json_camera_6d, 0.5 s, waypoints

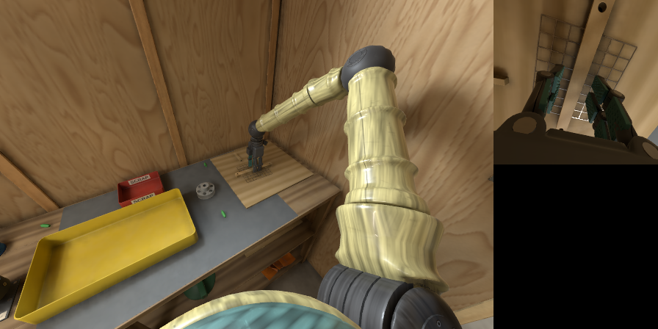R 46 8 1002, -2 78 63, 44 57 -69, 46. Base. Head -31 39. Camera 682, 0 -78 -63
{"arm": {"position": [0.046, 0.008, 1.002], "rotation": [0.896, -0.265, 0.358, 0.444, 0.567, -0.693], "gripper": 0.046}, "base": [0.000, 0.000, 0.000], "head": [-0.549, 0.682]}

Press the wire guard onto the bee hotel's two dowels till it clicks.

{"arm": {"position": [0.046, 0.017, 1.008], "rotation": [0.896, -0.263, 0.359, 0.444, 0.569, -0.692], "gripper": 0.036}, "base": [0.000, 0.000, 0.000], "head": [-0.549, 0.682]}
